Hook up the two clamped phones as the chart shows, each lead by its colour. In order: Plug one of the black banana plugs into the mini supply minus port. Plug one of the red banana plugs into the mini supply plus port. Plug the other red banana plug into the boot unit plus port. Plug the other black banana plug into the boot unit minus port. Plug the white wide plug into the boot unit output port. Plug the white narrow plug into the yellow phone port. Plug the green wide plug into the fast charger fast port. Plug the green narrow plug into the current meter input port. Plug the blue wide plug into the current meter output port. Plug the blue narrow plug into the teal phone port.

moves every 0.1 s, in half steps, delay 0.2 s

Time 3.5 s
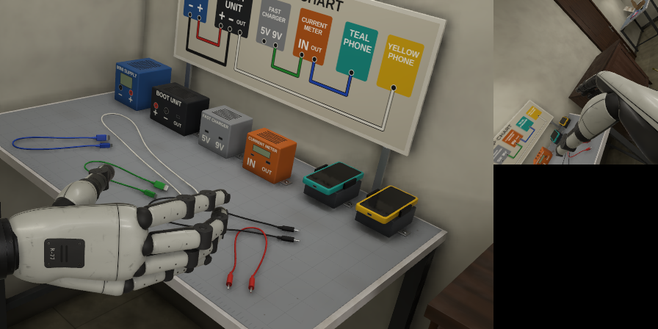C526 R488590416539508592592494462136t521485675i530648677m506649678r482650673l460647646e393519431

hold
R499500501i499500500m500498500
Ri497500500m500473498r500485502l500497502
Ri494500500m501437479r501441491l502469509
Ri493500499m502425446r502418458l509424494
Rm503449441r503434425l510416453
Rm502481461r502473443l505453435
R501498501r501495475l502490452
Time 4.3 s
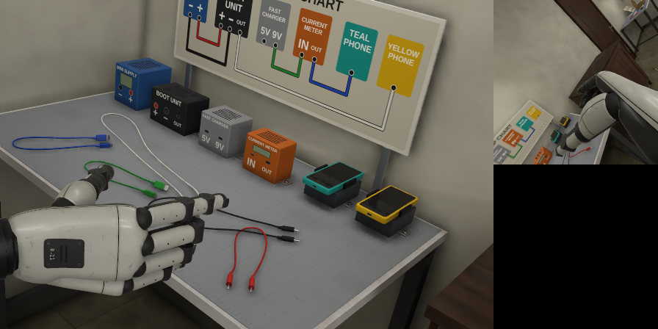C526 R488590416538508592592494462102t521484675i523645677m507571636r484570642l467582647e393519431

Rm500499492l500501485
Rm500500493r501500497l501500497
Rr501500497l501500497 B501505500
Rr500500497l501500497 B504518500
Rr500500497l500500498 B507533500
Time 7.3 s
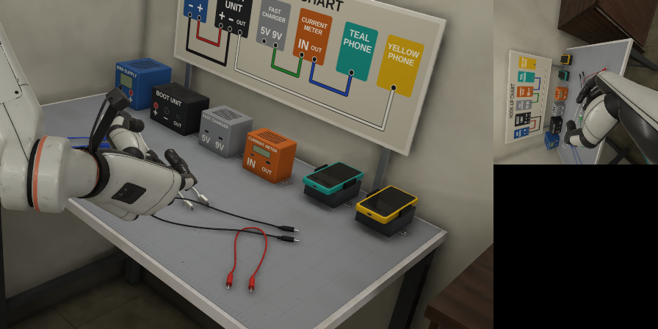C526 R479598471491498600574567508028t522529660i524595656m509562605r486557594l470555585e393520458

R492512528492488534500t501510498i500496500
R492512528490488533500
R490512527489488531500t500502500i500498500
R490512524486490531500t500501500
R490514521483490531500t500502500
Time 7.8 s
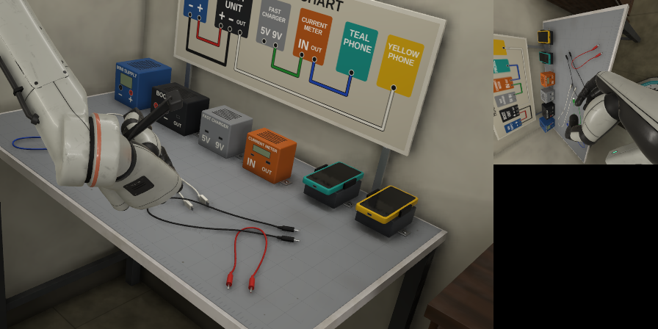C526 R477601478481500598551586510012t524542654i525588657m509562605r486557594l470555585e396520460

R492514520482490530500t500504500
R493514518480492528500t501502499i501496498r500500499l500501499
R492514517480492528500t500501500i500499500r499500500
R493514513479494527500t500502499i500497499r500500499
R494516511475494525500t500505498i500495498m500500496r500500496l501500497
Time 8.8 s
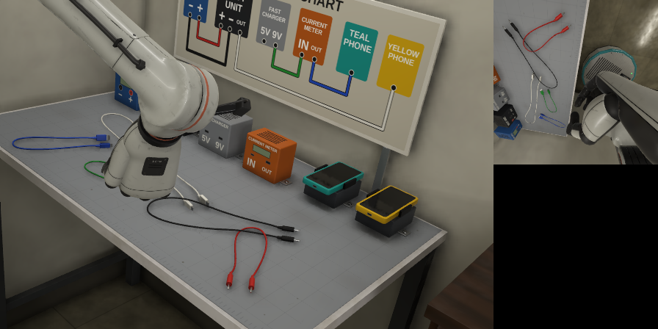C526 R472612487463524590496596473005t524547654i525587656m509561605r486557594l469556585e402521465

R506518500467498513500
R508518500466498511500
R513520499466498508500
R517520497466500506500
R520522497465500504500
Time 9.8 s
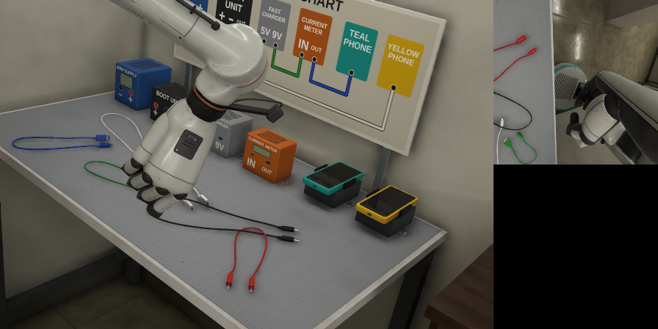C526 R481626484458569559482558420006t524546655i525587656m509562606r486557594l469556585e412525473

R542524506467502484500
R547524510467502482500
R548526514470502479500
R552528518473502476500
R554528523473502473500
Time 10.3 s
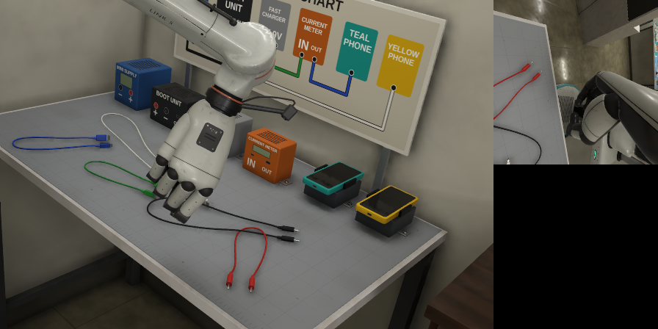C526 R494634484469589535486532406006t524546655i525587656m509562606r486557594l469556585e418528480

R555528527475500472500
R555526533477500469500
R555524538482500467500
R555522544483500466500
R555518549486498466500
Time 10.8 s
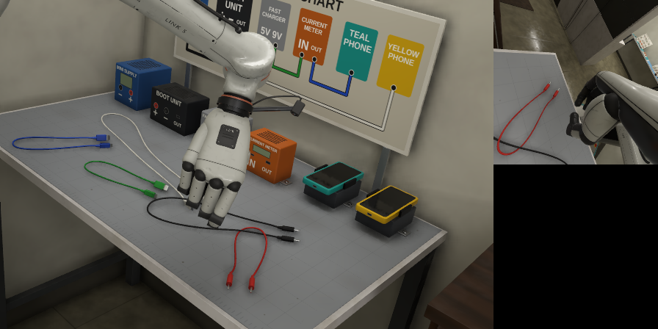C526 R511642490493599512490511401006t524546655i525587656m509562606r486557594l469556585e423532489

R555514555489498463500
R554516562492498463500
R550524566494496463500
R544534569497494463500
R538540566499494465500
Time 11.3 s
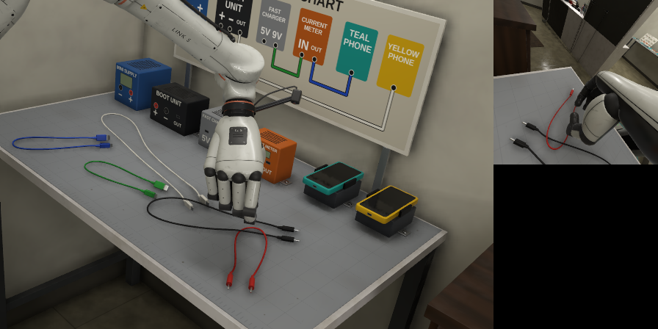C526 R528647505524597499494501400006t524546655i525587656m509562606r486557594l469556585e428539500

R528536551500496475500
R518526533501498484500
R507510513503498492500
R500502503
hold
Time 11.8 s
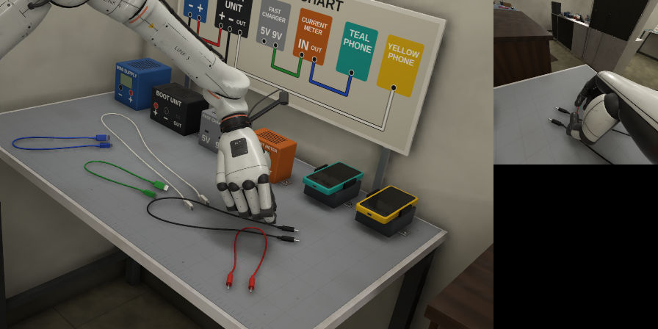C526 R538656519546589498497500400006t524546655i525587656m509562606r486557594l469556585e431545508

R497500497500500500500
hold
R501500499
R513512507
R523526514500502500500
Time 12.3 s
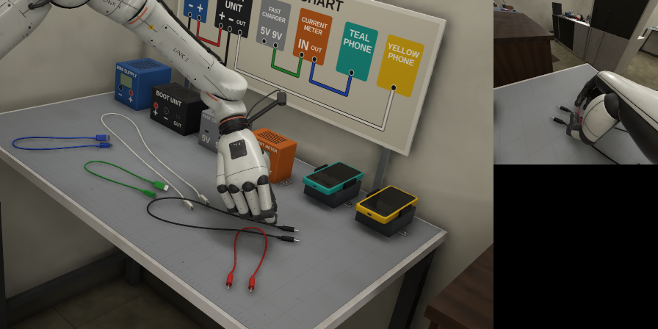C526 R538656519547588499497500400006t524546655i525587656m509562606r486557594l469556585e431545508

R528532520
R527530518
R523526514
R517524508501500499500
R511520503
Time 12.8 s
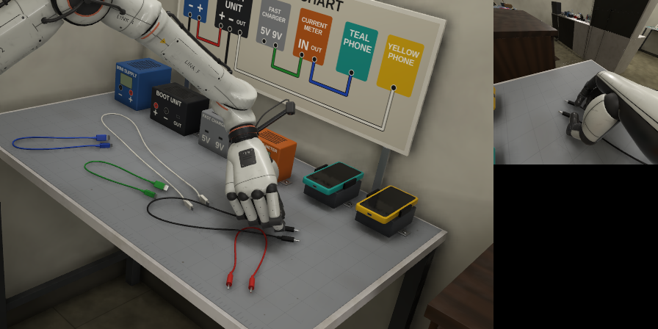C526 R545664523547588498496500400006t524546655i525587656m509562606r486557594l469556585e438555512

R506518500
R503518497500500500500i499501501
R501518499
R500518497i499502502
hold
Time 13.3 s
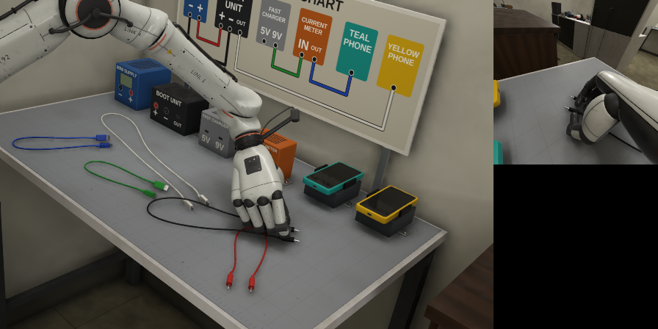C526 R547666524547588496495498400006t524546655i526586655m509562606r486557594l469556585e440559513

hold
Ri499502503
R500514497t500505500i500498502
R500508497i500497501
R500504497t500505500i500496501
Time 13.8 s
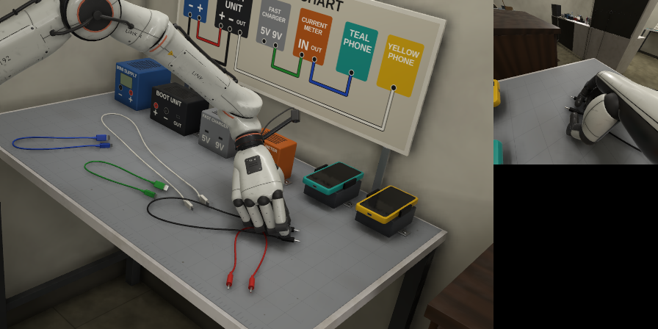C526 R547666524547588496495498400004t524548655i526586656m509562606r486557594l469556585e440559514

Rt500503500i500496500
Rt500503500i500496501
Rt500503500i500496501
R499504499t500503500i500495500
R499502499t500499499i500500499
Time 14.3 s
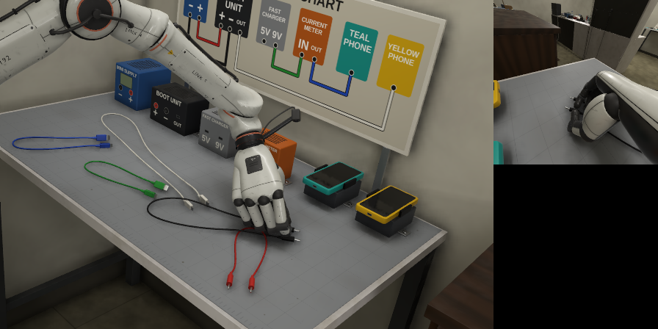C526 R547666524547588496495499400000t524554655i526580657m509561606r486557594l469556585e439559513

R497492497t501503498i501497498m500500498r500500498l501500499
R497476497t501506496i501495497m500500495r500500496l501500496
R500462497t501507496i501494497r500500496
R499458499t500505498i500497499m500500495r500500496l501501496
R499466499t500504498m500500495r500500496l501501496
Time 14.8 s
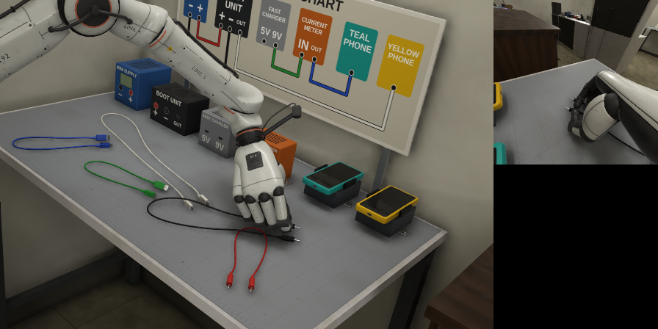C526 R547663524547588497495499400000t525553655i526579656m509562602r486557591l470556582e439557512

R499482499m500500496r500500496
Rm500500496r500501496l500501497
Rm500500496r500501496l500501497
hold
Rm500501498r499502498l500501498
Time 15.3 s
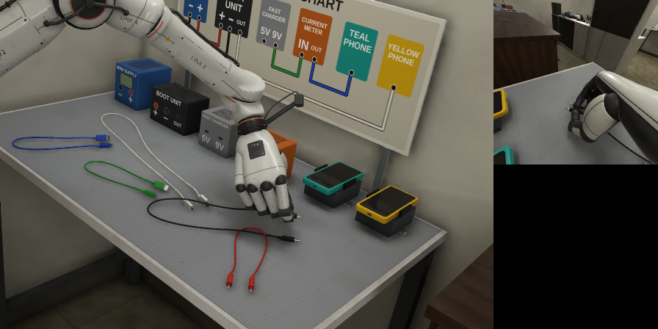C526 R547658524547588498495500400000t524553655i526580657m509562595r486557585l470558577e437554511

hold
R497498497
hold
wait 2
R476466518503496500500
R449434540504492501500
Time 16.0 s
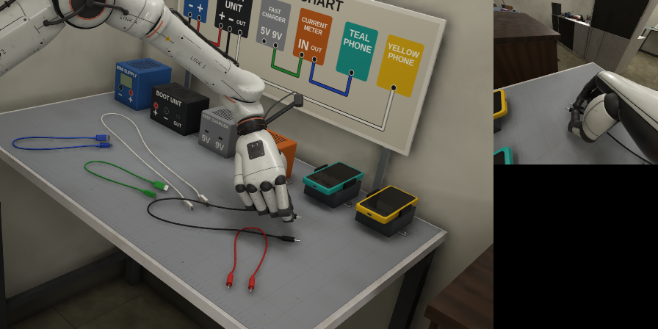C526 R547657524547588498495500400000t524553655i526580657m509563592r486559582l469559574e437554511

R435424551506490503500t501504498i501496498m500501499r500501499
R434440552506490503500t501505497i501495497m500501498r500502498l500500499
R431456558506488503500t501506497m500501498
R426470562506488503500t501507497i501494497r500501498l500500499
R422484564507488504500i501493496m500500499
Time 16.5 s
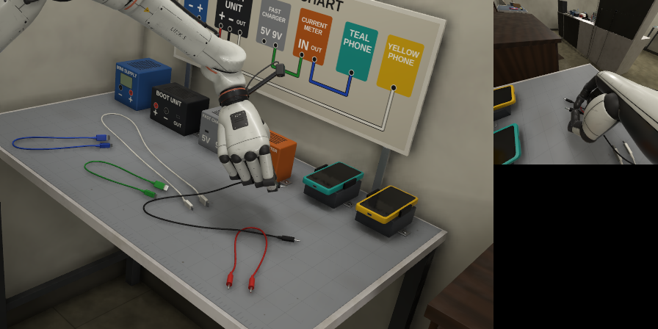C526 R533643536546589505504504400000t524553654i526580657m509564591r486561581l469559574e422540510

R422494564507486504500t501508496
R421498565507486504500t501509496i501492496
R419498567507486504500t501508497i501493497l501501499
R421498565507486504500t501508496
R422500564507486504500t501509496i501492496
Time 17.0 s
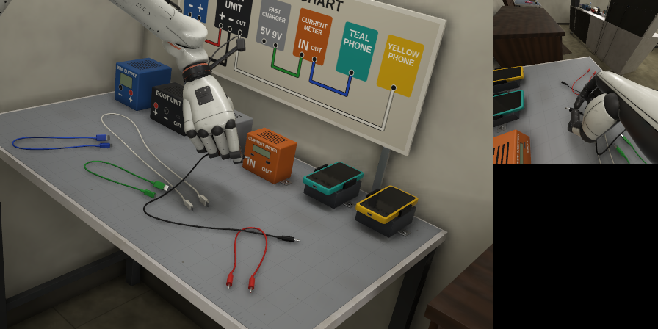C526 R512640556543589516516510402000t524553655i526579656m509564589r486561580l469559573e410533511

R422498566508486506500
R422498566508486506500
R422498564507486504500
R421500565507486504500
R424498565507486504500t501508496i501493497
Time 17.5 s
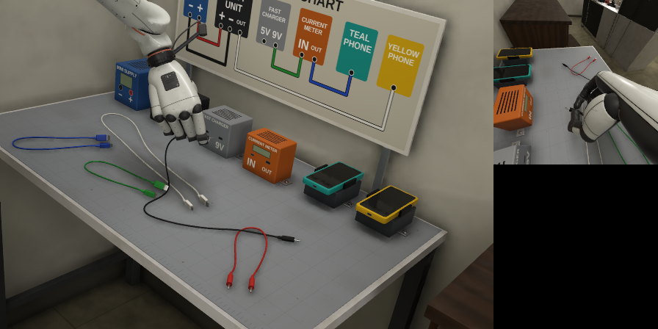C526 R490640575538589527528517405000t524554655i526579657m509564589r486561579l469560572e401530513

R422498566508486506500t502509495i502492496
R422498566508484506500
R424498565508484503500
R422498566508486503500i501492496
R422498566507486504500
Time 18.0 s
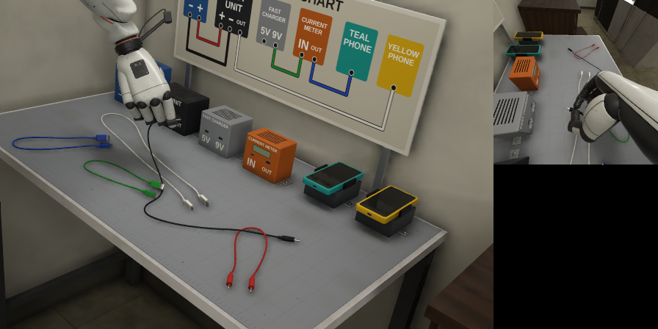C526 R471640593532588535538522410000t525554655i527579657m509564589r486561579l469560572e395530515

R422498566508486506500
R424500565508486506500
R425498566508484503500
R425498566508484503500
R425498566507486504500
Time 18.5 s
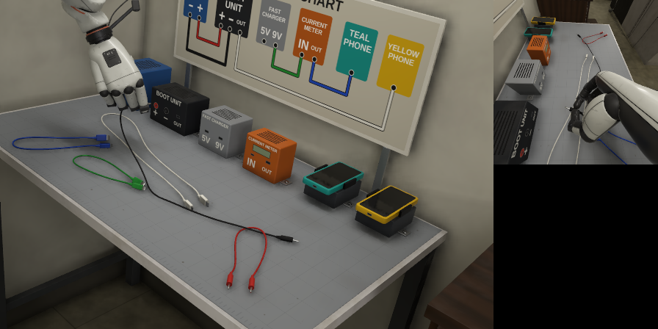C526 R447640614524586545550529418000t525554655i526579657m509564589r486561579l469560572e387532521

R426500565507486504500
R425502566510484504500t501507496i501493496
R425506566510484504500t501508496
R425512566507486504500i501492496
R428522564507486504500
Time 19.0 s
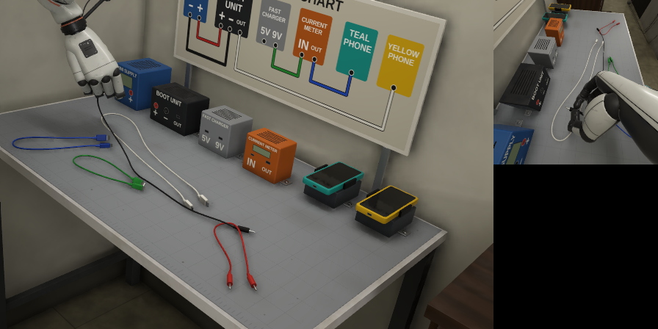C526 R426641634515583553559536428000t525554655i526579657m509564589r486561579l469560572e381536528

R436530561508486503500
R448536555508488503500
R469538545506492503500
R492536534503494503500
R504526521
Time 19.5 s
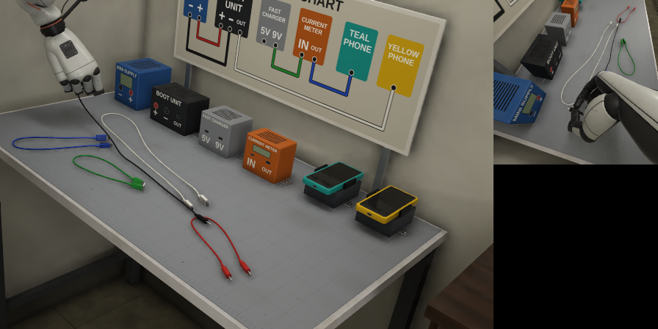C526 R410647650508581559566540436000t524554655i526579657m509564589r486561579l469560572e377543536

R508516511
R506506503t501507497i501493496
Rt501504498i501496497
Ri501496498l500499501
Rm500500501r499500501
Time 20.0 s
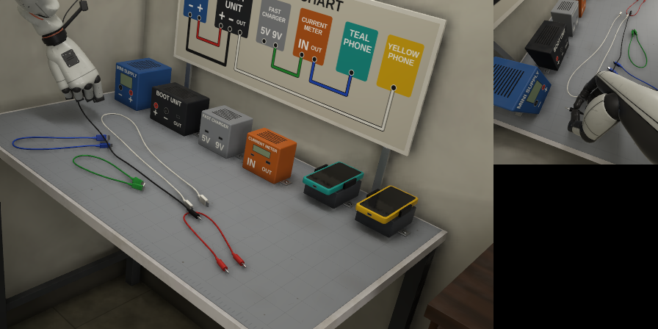C526 R409654656505580559567541438000t524554655i526579657m509564589r486561579l469560572e377548541

Rl501499501
Rm500500502
hold
R503496497
hold
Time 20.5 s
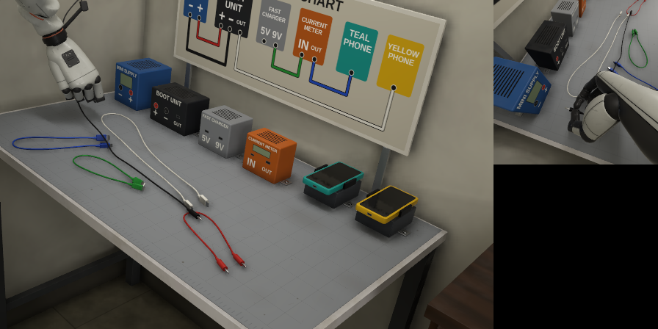C526 R409654656505580560567542438000t524554655i526580657m509564591r485561580l469559573e377548541

hold
hold
hold
hold
hold
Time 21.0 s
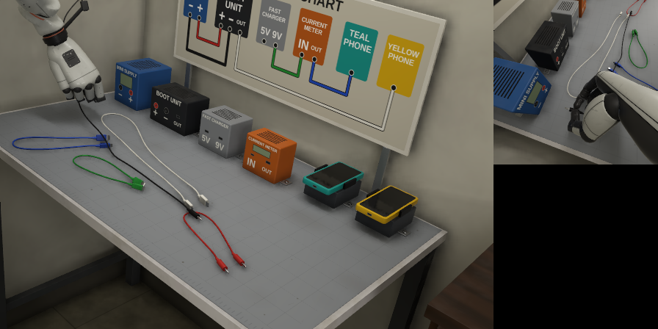C526 R409654656505580560567542438000t524554655i526580657m509564591r485561580l469559573e377548541

hold
hold
hold
hold
hold
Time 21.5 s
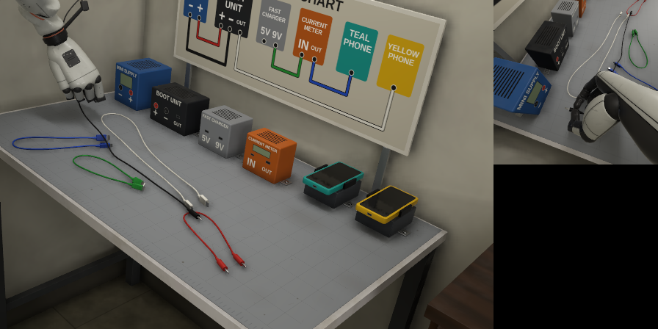C526 R409654656505580560567542438000t525554655i526580657m509564591r485561580l469559573e377548541

hold
hold
hold
hold
hold
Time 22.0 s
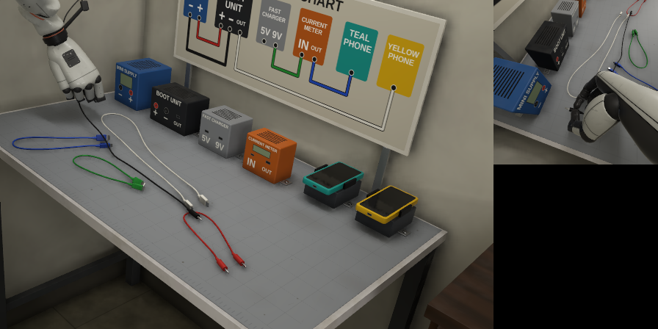C526 R409654656505580560567542438000t525554655i526580657m509564591r485561580l469559573e377548541

hold
hold
hold
hold
hold
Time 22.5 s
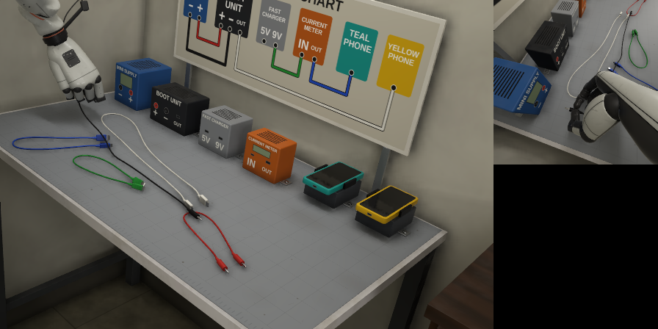C526 R409654656505580560567542438000t525554655i526580657m509564591r485561580l469559573e377548541

hold
hold
hold
hold
hold
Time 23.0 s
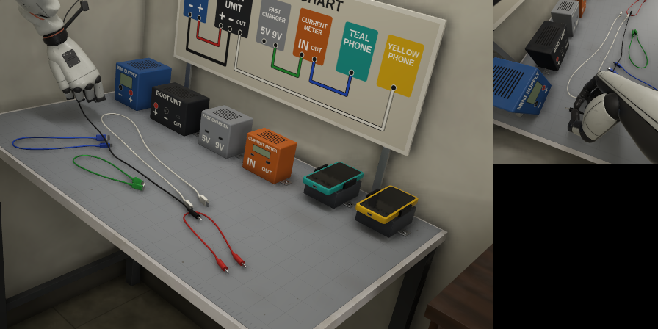C526 R409654656505580560567542438000t525554655i526580657m509564591r485561580l469559573e377548541

hold
hold
hold
hold
hold
hold
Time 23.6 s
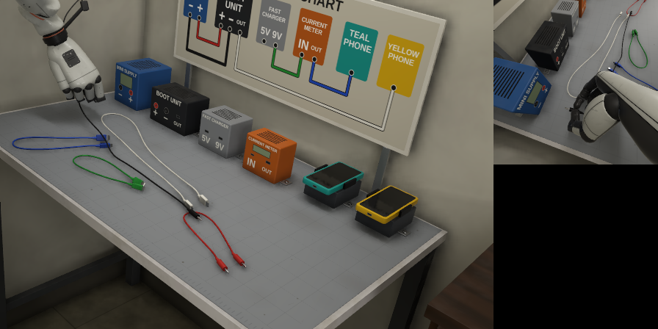C526 R409654656505580560567542438000t525554655i526580657m509564591r485561580l469559573e377548541

hold
hold
hold
hold
hold
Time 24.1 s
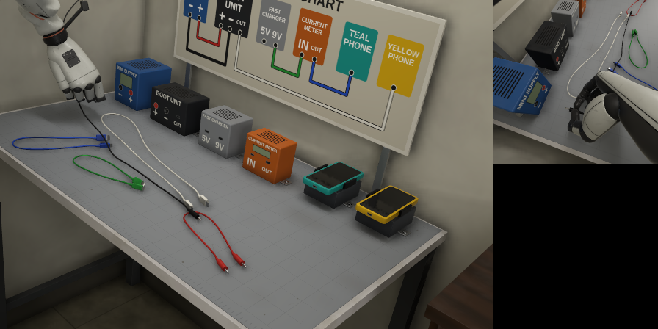C526 R409654656505580560567542438000t525554655i526580657m509564591r485561580l469559573e377548541

hold
hold
hold
hold
hold
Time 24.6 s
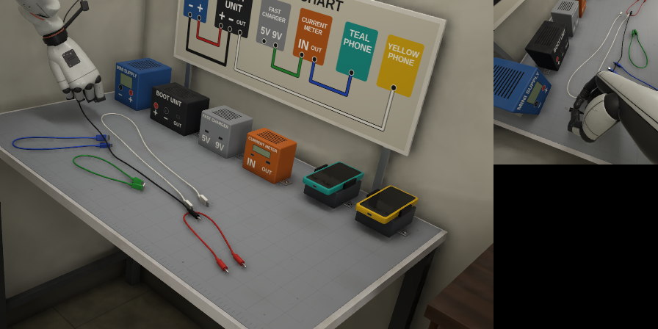C526 R409654656505580560567542438000t525554655i526579657m509564591r485561580l469559573e377548541

hold
hold
hold
hold
hold
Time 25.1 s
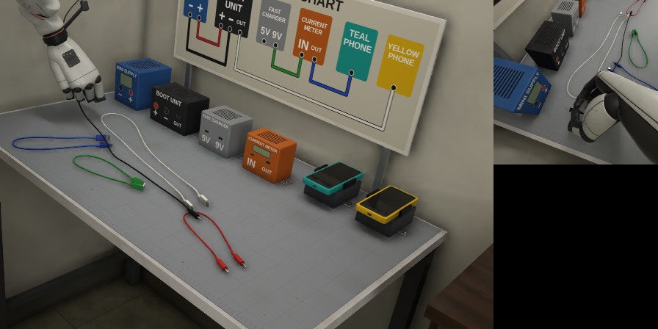C526 R409654656505580560567542438000t525554655i526580657m509564591r485561580l469559573e377548541

hold
hold
hold
Rt501503499i501496497r500500501l501500501
hold
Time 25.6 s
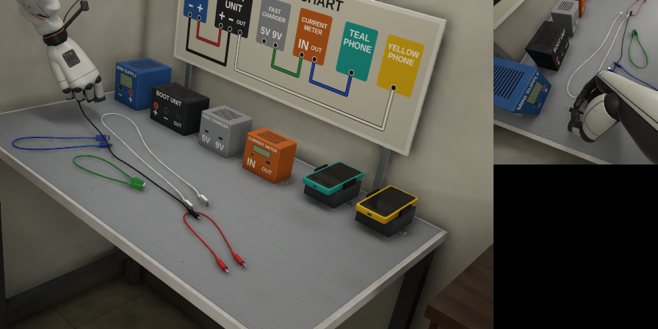C526 R409654656505580560567542438000t525554655i526580657m509564591r485561580l469559573e377548541

R500498500
R508500514
R520502531499502501500
R527506541497502503500
R527506544t500504498i500496499
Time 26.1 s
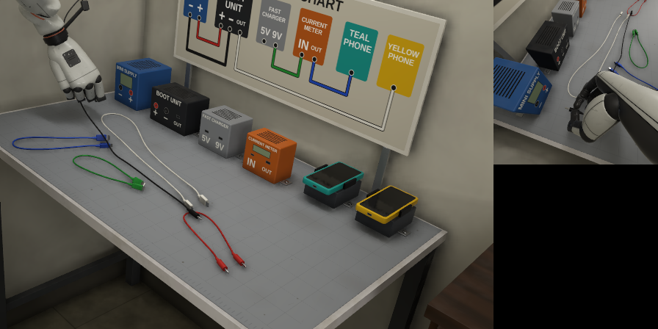C526 R411654658505580559567542438000t525553655i527579656m509564591r486561582l469559574e378552544

R525504542499500501500t500505497i500496498m500500499r500500499l500500499
R524500538t500506497i500495498r500500498
R523500531t501507497i501494497m500500498
R518500524i502493496r500501499l500501499
R514498517t501508496i502492495
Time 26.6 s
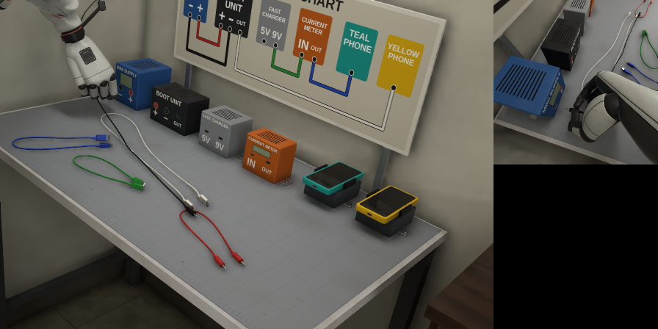C526 R417656669504582557565541436000t524554654i526579657m509564591r486560581l469559573e381563551

R513496513t501506497i501494497r500501499
R510498510t500504498i500496498
R507496507m500500501r499500500
R507496507l501499501
R507498504t501505498i501494497
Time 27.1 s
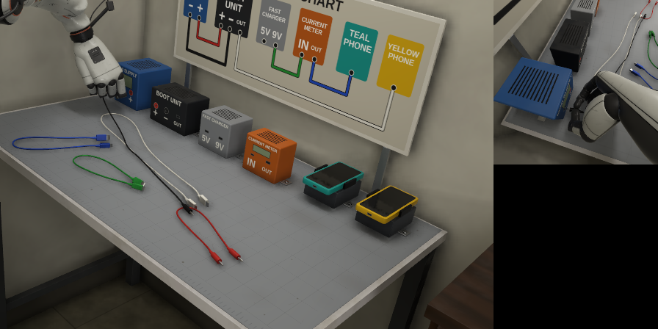C526 R421656674504582557565541436000t524554654i526579657m509564589r486561579l468560572e383570554

Rt501506498m500500499l501500500
Rt502507497i501493496r500500499
Ri501492496
Rt503508497
hold
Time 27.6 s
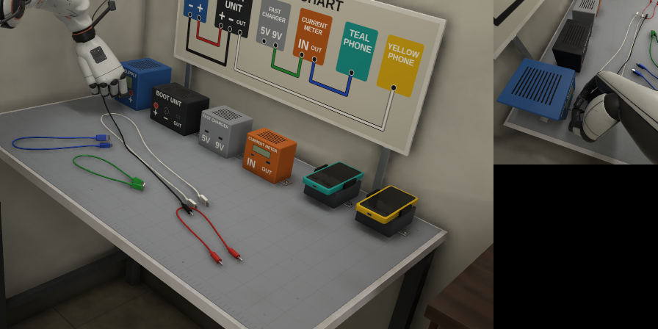C526 R422656675504582558565541437000t523554654i526579657m509564589r485561580l469559573e384572555

R497496497501504499500
R493496493506506497500
R492496492508510494500t502507497
R492496492510514493500t501506497i501493497
R493498493508512494500t501504498i501495498
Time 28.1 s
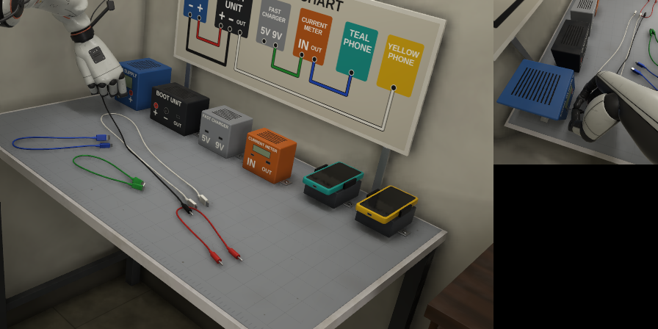C526 R422656674508580560564542436000t524555655i526580657m509564589r485561580l469559572e382569554

R496496496507508496500t501503498m500500501
Rr500500501l501500501
R499498499501502499500t501504498m500500502
hold
hold
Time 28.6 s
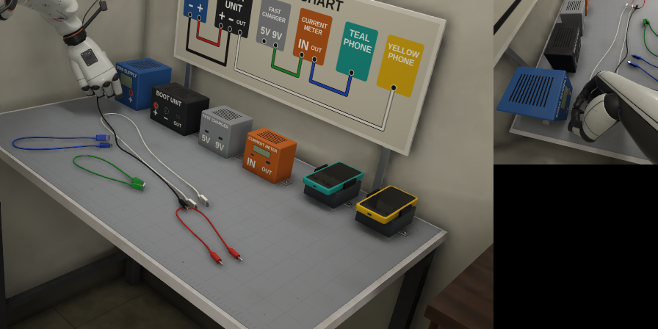C526 R421655674516576563560543433000t524554655i526579657m509564590r485561580l469559573e380568553

R503496497493494504500
R506496500489490508500
R508496503492492506500l501499500
R506498503497496503500
R503500503
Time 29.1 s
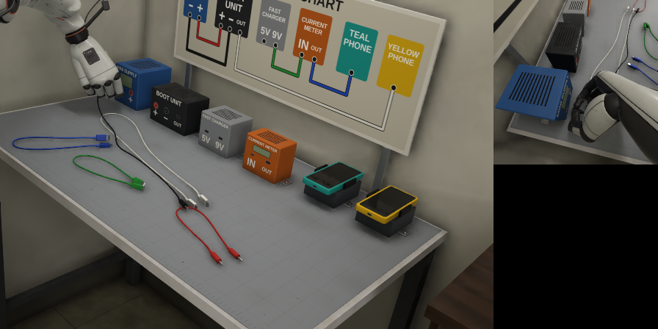C526 R422655674511579560562542433000t524554655i526579657m509564591r485561581l469559573e382571555

R504496504500500500500
R504496501
R503498500
Rt501506498i501495497m500500499
Rt501506497i501494497r500500499l500501499
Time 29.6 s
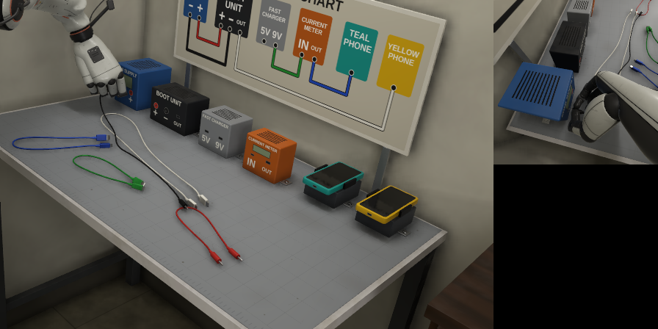C526 R422655675509580559562542434000t524554655i526579657m509564591r485561581l469558573e383573555

Rt501507497i501493497
Rt502508496i502492496m500500499
Rt502511495i502490494
Rt503516492i503485491m500500501l501500501
Rt503518491i503483490m500501500l501500500
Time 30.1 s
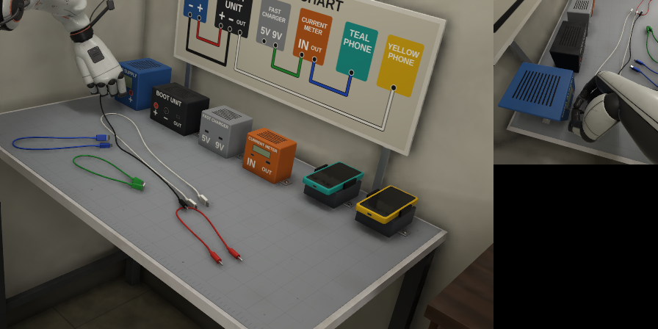C526 R422655675509580559562542434000t524554655i526579657m509564590r486561580l469559573e383573556

R504498501
R507496504m500500499r500501499
R508496506i501482489
R510496507
R510496507
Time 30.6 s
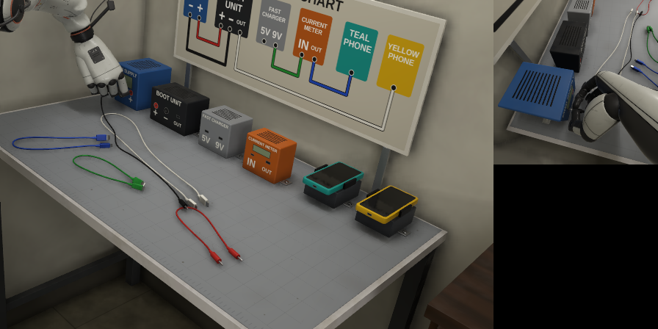C526 R423656676509580559562542434000t523555655i529579658m509564589r486561580l469559573e383575556

R511496508
R513496510t506517491
R513496513
hold
R514496511
